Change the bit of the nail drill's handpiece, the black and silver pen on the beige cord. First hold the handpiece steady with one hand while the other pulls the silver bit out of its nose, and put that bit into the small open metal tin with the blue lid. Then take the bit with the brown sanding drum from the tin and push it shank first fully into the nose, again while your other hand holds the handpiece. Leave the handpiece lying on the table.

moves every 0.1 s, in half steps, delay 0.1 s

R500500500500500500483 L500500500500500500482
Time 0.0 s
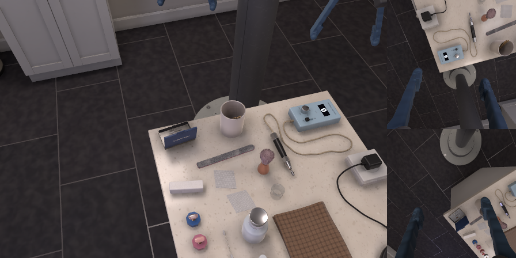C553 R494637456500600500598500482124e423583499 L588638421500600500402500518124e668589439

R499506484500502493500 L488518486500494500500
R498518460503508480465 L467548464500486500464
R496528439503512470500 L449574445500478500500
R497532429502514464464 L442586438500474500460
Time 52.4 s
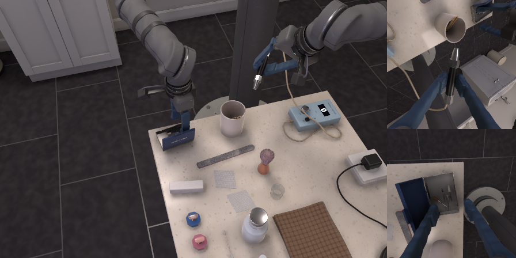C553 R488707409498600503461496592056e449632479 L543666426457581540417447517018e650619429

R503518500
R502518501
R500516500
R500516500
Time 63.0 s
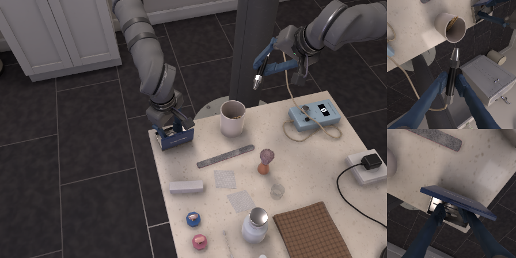C553 R482711402507599509441511420028e454623473 L543666426457581540417447517018e650619429

R498500499504500498500
hold
hold
R498502499
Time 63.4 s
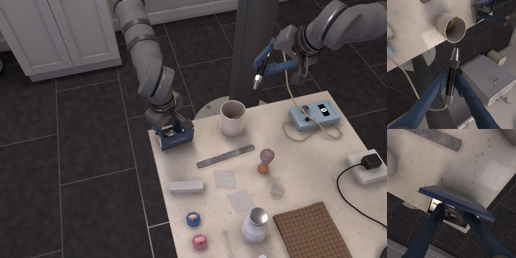C553 R482711402508599511441514421028e456623472 L543666426457581540417447517018e650619429

hold
hold
hold
R502494501501500498504
R503490502
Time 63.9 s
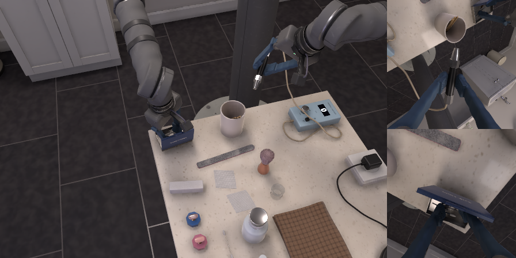C553 R482711402508599511441514421028e456624472 L543666426457581540417447517018e650619429

R505486504504500498500
R507488508505500496500
R509492512
R509498512502500497500
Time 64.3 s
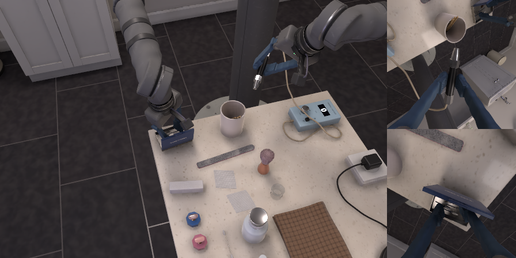C553 R483709403510599513441517421032e456622472 L543666426457581540417447517018e650619429

R505502509
hold
R500504503
R500506500
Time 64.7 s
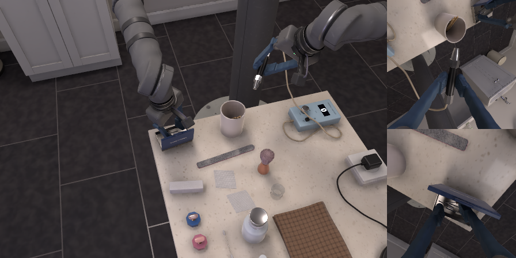C553 R484709404511598514441518421032e455623473 L543666426457581540417447517018e650619429

hold
hold
hold
R498502499
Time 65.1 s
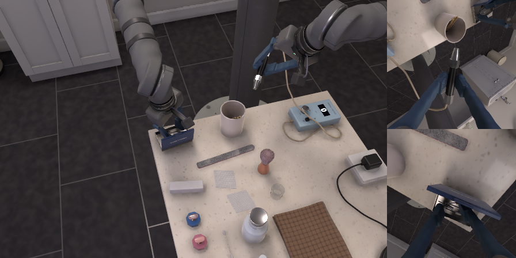C553 R484710404511598514441518421032e455623473 L543666426457581540417447517018e650619429

hold
R498504499
R498504499
R498504499
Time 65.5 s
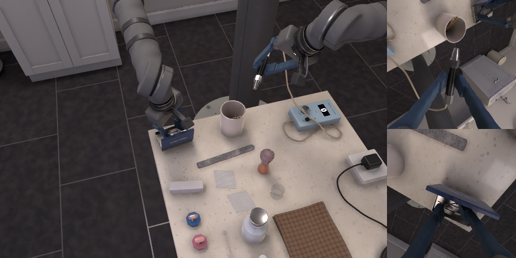C553 R484710404511598514441518421032e455623472 L543666426457581540417447517018e650619429

R498504499499500502500
R500506497498500503500
R500506497494500505500
R498508499492500507500
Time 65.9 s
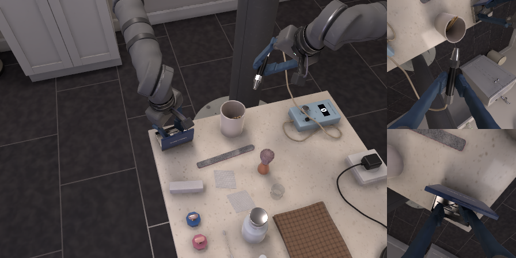C553 R483710403510599513441516421032e455623472 L543666426457581540417447517018e650619429

R498508499494500505500
R497508498495500504500
hold
R496506499
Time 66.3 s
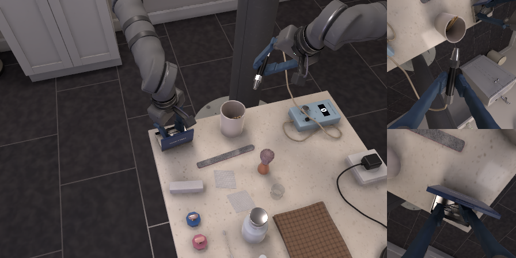C553 R483710403507599508441511420032e453623474 L543666426457581540417447517018e650619429

R496506499503500500500
R495506496
hold
R497508498503500500500
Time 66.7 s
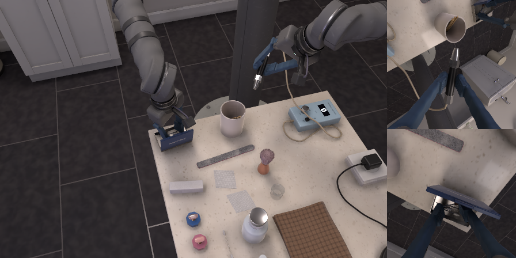C553 R483710402507599509441512420032e454623473 L543666426457581540417447517018e650619429

hold
R496508499
hold
hold
R497506500
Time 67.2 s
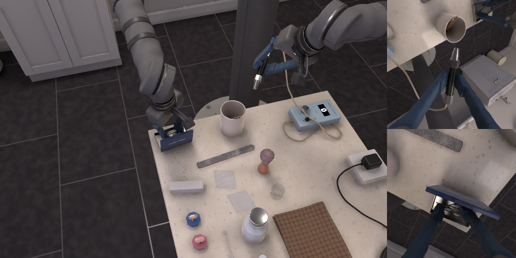C553 R483710402508599510441513421032e455623473 L543666426457581540417447517018e650619429

R499504502500500500503
R500504503
hold
hold
hold
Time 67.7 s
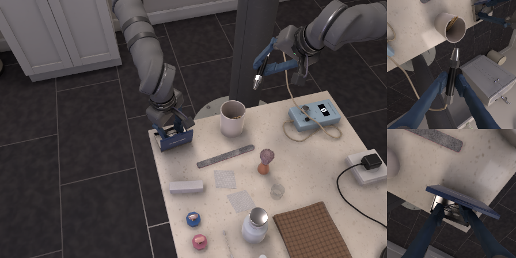C553 R483710402508599509441512420033e454623473 L543666426457581540417447517018e650619429

hold
hold
hold
R499506502496500505500
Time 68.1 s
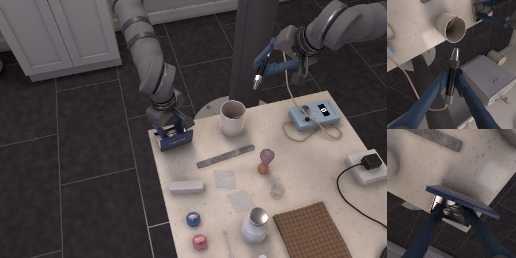C553 R483710402508599509441512420035e454623473 L543666426457581540417447517018e650619429

R500506503491500508500
R500508503487500510500
R502508501487500510500
hold
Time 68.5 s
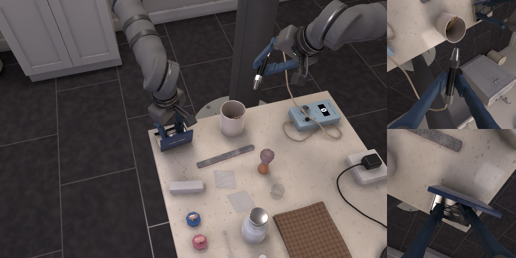C553 R483711402504600505440506420035e451623475 L543666426457581540417447517018e650619429

hold
hold
R500504503500498500496
hold
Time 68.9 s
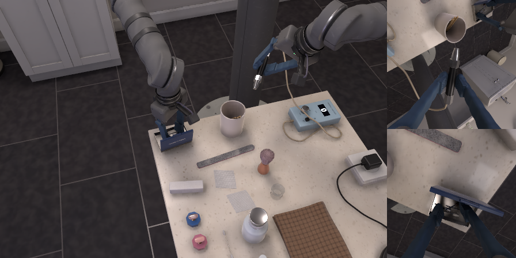C553 R483711402501600501440501420036e450623475 L543666426457581540417447517018e650619429

hold
R500504500503500500500
R498504499
hold
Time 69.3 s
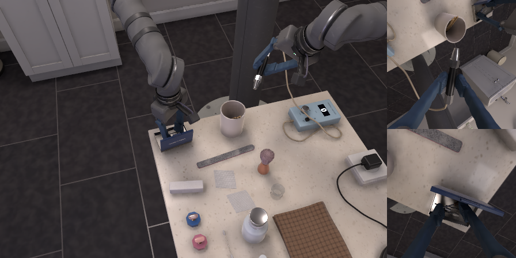C553 R483711402501600500440501420032e450623475 L543666426457581540417447517018e650619429

R498504499502500497500
R497504498505500496500
R497504498506500495500
R498504499506500495500
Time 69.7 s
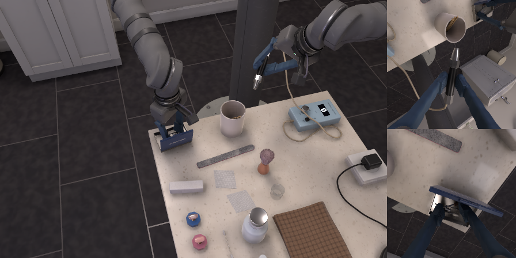C553 R482711402502600502440503420032e451623475 L543666426457581540417447517018e650619429

R497504498505500496500
R497504498505500496500
R497504498505500496500
R497506498505500496500
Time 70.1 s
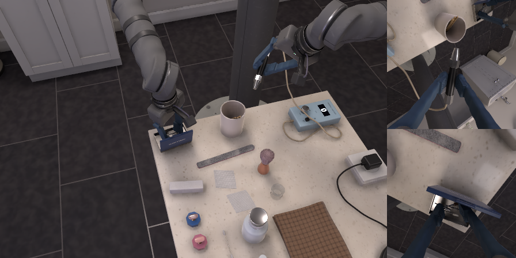C553 R482711402505600506441507420032e453623474 L543666426457581540417447517018e650619429

R498506499504500498500
R498506499503500500500
hold
hold
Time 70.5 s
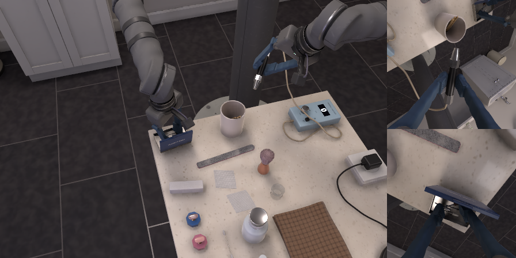C553 R482711401507599508441510420032e454623473 L543666426457581540417447517018e650619429

hold
R499504502503500500500
R500502503504500498503
R500502503505500496500
R502500504505500496500
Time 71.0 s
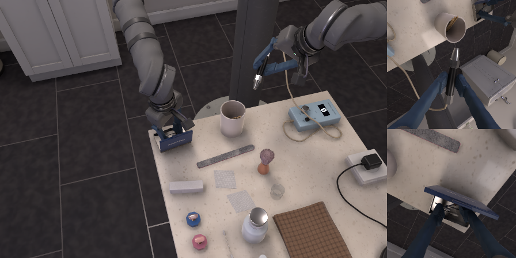C553 R482710401507599509441512420032e455623473 L543666426457581540417447517018e650619429

R504500505505500496500
R504498505
R504498505504500498500
R502496504
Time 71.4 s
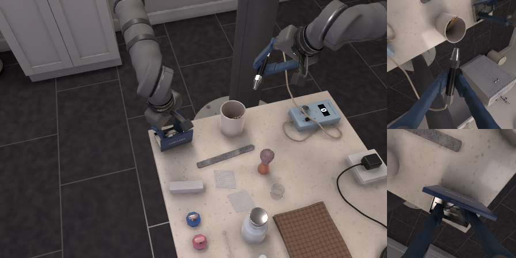C553 R482710402509599512441515421035e456623472 L543666426457581540417447517018e650619429

R503494502
R503492502
R502494504
hold
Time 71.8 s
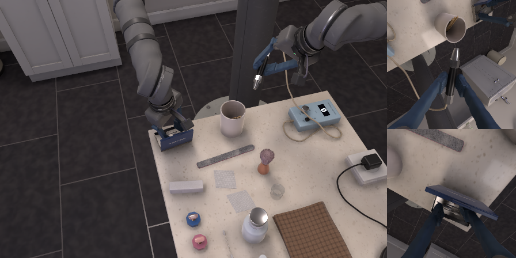C553 R483709403509599513441516421035e456622472 L543666426457581540417447517018e650619429

R502500501
hold
hold
R502500504
R504500508
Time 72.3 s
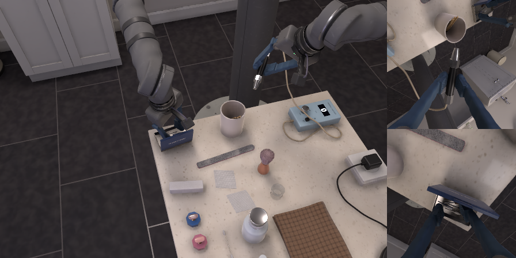C553 R483709403509599513441516421035e456622472 L543666426457581540417447517018e650619429

R504500508
R504502505
R503502502
R502502501
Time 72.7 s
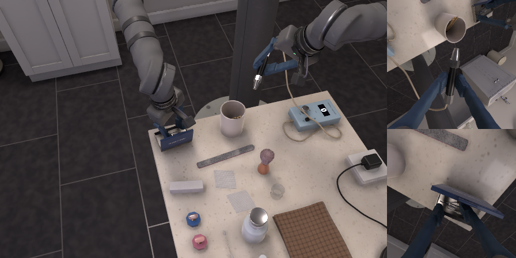C553 R484709404509599513441516421035e454622473 L543666426457581540417447517018e650619429

R502504501
hold
R500504500
hold
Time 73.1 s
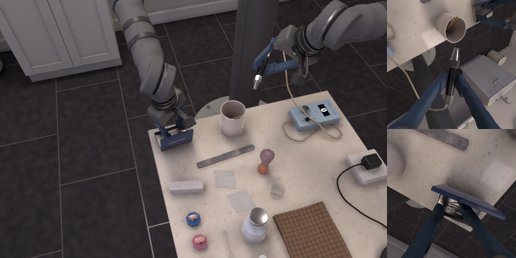C553 R484710404509599513441516421035e455622473 L543666426457581540417447517018e650619429

hold
R498504499
hold
R497504498499500502500
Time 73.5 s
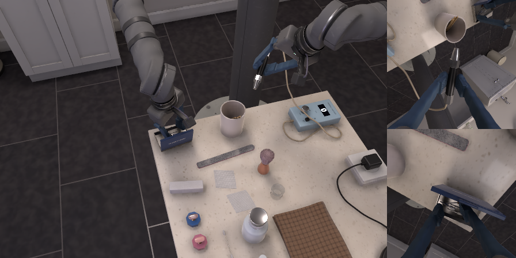C553 R484710404509599513441516421034e455622473 L543666426457581540417447517018e650619429

hold
R497504498496500502500
R497506498
hold
